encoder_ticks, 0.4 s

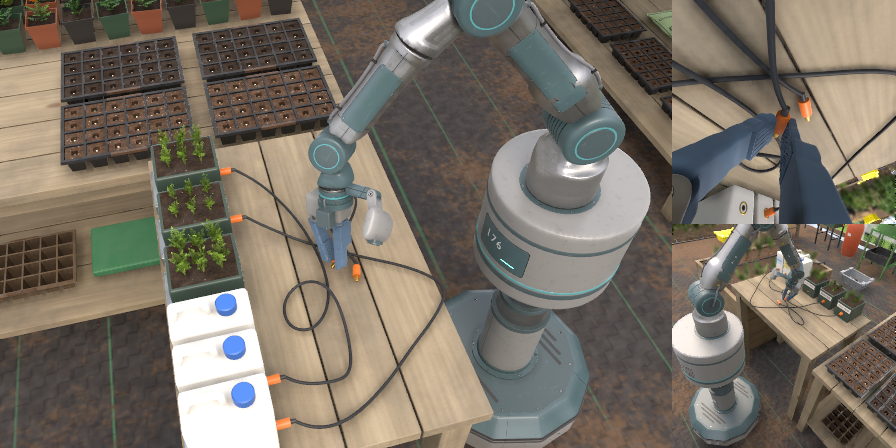R joints 20 35 112 34 37 -72, 536 -98 903, 13 31 -94, -42 88 23, 11. Torso joints 191. Base. Camera 967 598 1973, -34 -56 -76, -86 52 0
2281,2442,3321,2435,2474,1226,11,191,0,0,2048

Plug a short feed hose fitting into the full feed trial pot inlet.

2290,2461,3270,2456,2451,1368,0,191,0,0,2048
